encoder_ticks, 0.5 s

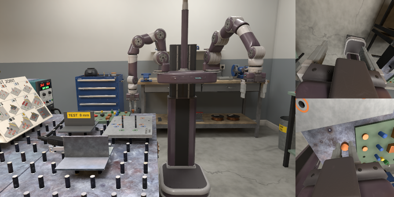R joints 78 6 87 84 -38 2 -40, 105 -406 106, -1 -2 -100, 1 -100 2, 23. L joints 12 38 16 82 0 44 -12, 510 283 279, 0 0 -100, 0 -100 0, 94. Torso joints 812. Base. Camera 1580 -249 481, -98 -3 -19, -3 100 -2
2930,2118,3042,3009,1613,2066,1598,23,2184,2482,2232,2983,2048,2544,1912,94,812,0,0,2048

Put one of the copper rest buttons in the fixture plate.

2582,2080,3047,3048,1793,2060,1764,12,2184,2481,2232,2983,2048,2544,1911,94,812,0,0,2048
